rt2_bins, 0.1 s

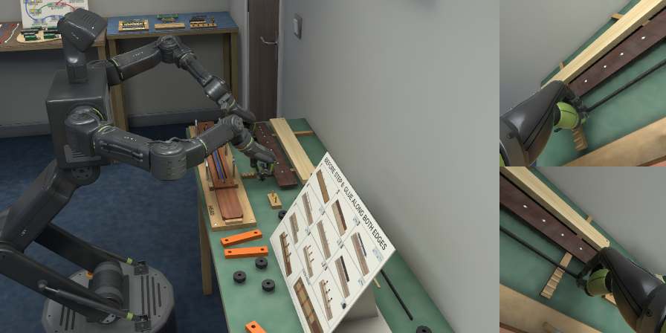R 575 -210 27, 0 0 -100, 100 1 0, 0, tips 15 41 124, 17 54 125, 7 44 71, -10 40 62, -21 39 56. L 575 78 26, 0 0 -100, -100 1 0, 0, tips 15 -41 124, 16 -54 126, 6 -44 70, -10 -40 61, -21 -39 55. Base. Camera 242 -1708 916, 17 86 -48, 98 -19 0

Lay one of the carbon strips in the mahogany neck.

0 128 128 128 128 128 128 255 128 128 128 128 128 128 128 128 128 128 128 127 128 128 127 128 128 128 128 128 128 255 128 128 128 128 128 128 128 128 126 128 128 127 128 128 128 128 128 128
